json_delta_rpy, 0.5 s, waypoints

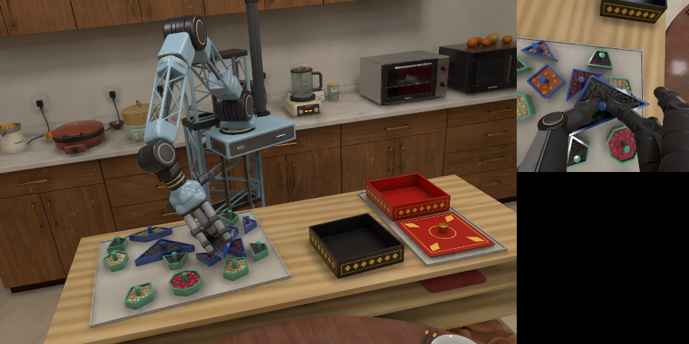R 622 -425 130, 21 39 -90, 95 -29 10, 8, tips 0 -18 175, 30 95 176, 0 14 178, -30 95 176. Base. Camera 1674 -870 782, -79 47 -39, 54 84 -9

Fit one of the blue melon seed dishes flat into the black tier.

{"arm": {"position": {"x": 43.7, "y": 117.0, "z": 1.7}, "rotation": {"roll": 0.3, "pitch": -0.3, "yaw": -33.8}, "grip": 0.00, "thumb": {"thumb_x": 0.0, "thumb_y": 9.7, "thumb_z": -3.8}, "index": {"index_x": 0.0, "index_y": 0.3, "index_z": -0.2}, "middle": {"middle_x": 0.0, "middle_y": -13.9, "middle_z": -5.9}, "ring": {"ring_x": 0.0, "ring_y": 0.3, "ring_z": -0.1}}}
